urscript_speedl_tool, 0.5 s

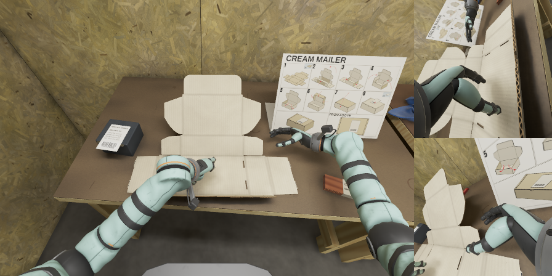R 244 540 436, -96 25 -9, 0 33 94, 60, tips 13 2 104, 17 75 105, 3 74 105. L -16 566 308, -11 97 20, -74 5 -67, 64, tips 15 -2 105, 17 -73 107, 4 -84 105. Base. Head 0 45. Camera 1391, 0 78 63, 100 0 0

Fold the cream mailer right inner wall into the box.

speedl(in_tool([-0.040, 0.064, 0.011, -0.31, 0.07, -0.08]), a=5) # right
rq_move(151) # right
set_thumb([0.000, 0.019, 0.000]) # right
set_index([0.000, -0.021, 0.000]) # right
set_middle([0.000, -0.016, 0.000]) # right
speedl(in_tool([0.025, 0.052, -0.120, 0.14, 0.20, -0.88]), a=5) # left
rq_move(134) # left
set_thumb([-0.002, -0.018, 0.000]) # left
set_index([0.000, 0.016, 0.000]) # left
set_middle([0.000, 0.029, 0.000]) # left
set_base([0.000, 0.000, 0.000])
set_head([0.00, 0.00])
